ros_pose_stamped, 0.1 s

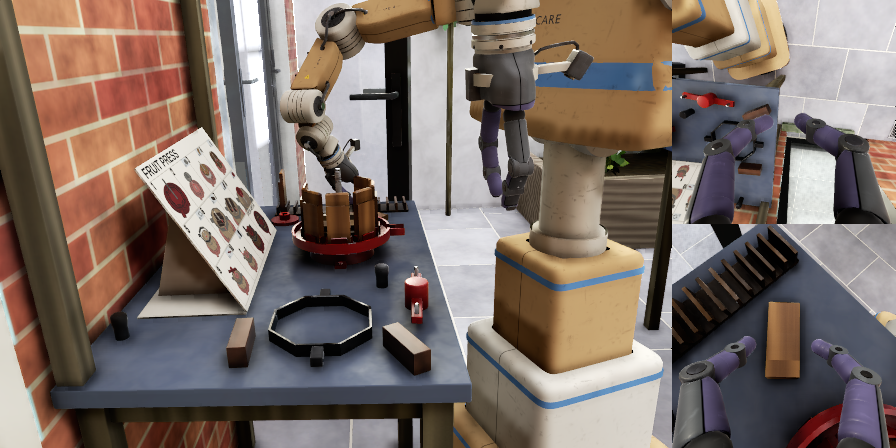R 220 -464 59, -52 -24 -82, -43 90 0, 59, tips 0 -38 146, 0 37 147. L 310 246 276, -9 -6 -99, 23 97 -8, 22, tips 0 19 146, 0 -19 146. Base. Camera 651 739 441, -27 -91 -32, -95 31 -5
right_pose: {position: {x: 0.2197, y: -0.4639, z: 0.0591}, orientation: {x: 0.209, y: -0.931, z: 0.066, w: 0.292}}
right_gripper: {position: 0.0589}
right_thumb: {thumb_x: 0.0000, thumb_y: -0.0381, thumb_z: 0.1461}
right_index: {index_x: 0.0000, index_y: 0.0373, index_z: 0.1465}
left_pose: {position: {x: 0.3101, y: 0.2461, z: 0.2756}, orientation: {x: -0.119, y: -0.991, z: 0.035, w: 0.042}}
left_gripper: {position: 0.0218}
left_thumb: {thumb_x: 0.0000, thumb_y: 0.0192, thumb_z: 0.1459}
left_index: {index_x: 0.0000, index_y: -0.0192, index_z: 0.1463}
base: {forward: 0.0000, left: 0.0000, turn_left: 0.000}

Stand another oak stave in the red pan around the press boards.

right_pose: {position: {x: 0.2201, y: -0.4638, z: 0.0436}, orientation: {x: 0.208, y: -0.931, z: 0.066, w: 0.292}}
right_gripper: {position: 0.0592}
right_thumb: {thumb_x: 0.0000, thumb_y: -0.0384, thumb_z: 0.1462}
right_index: {index_x: 0.0000, index_y: 0.0377, index_z: 0.1463}
left_pose: {position: {x: 0.3103, y: 0.2463, z: 0.2754}, orientation: {x: -0.119, y: -0.991, z: 0.035, w: 0.042}}
left_gripper: {position: 0.0219}
left_index: {index_x: 0.0000, index_y: -0.0198, index_z: 0.1462}
